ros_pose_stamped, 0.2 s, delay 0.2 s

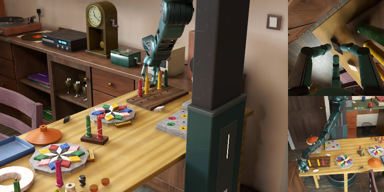R 527 -391 872, 0 0 -100, -45 89 0, 28, tips 0 -23 152, 19 11 152, -19 11 152. Base. Camera -837 1210 1615, 62 -69 -37, -75 -67 0
pose: {position: {x: 0.5274, y: -0.3908, z: 0.8720}, orientation: {x: 0.230, y: -0.973, z: 0.002, w: 0.000}}
gripper: {position: 0.0282}
thumb: {thumb_x: 0.0000, thumb_y: -0.0229, thumb_z: 0.1523}
index: {index_x: 0.0193, index_y: 0.0112, index_z: 0.1519}
middle: {middle_x: -0.0191, middle_y: 0.0110, middle_z: 0.1519}
base: {forward: 0.0000, left: 0.0000, turn_left: 0.000}

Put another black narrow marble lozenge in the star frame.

pose: {position: {x: 0.5271, y: -0.3901, z: 0.8602}, orientation: {x: 0.228, y: -0.974, z: 0.002, w: -0.002}}
gripper: {position: 0.0302}
thumb: {thumb_x: 0.0000, thumb_y: -0.0237, thumb_z: 0.1527}
index: {index_x: 0.0201, index_y: 0.0122, index_z: 0.1523}
middle: {middle_x: -0.0199, middle_y: 0.0121, middle_z: 0.1523}
base: {forward: 0.0002, left: 0.0000, turn_left: 0.000}
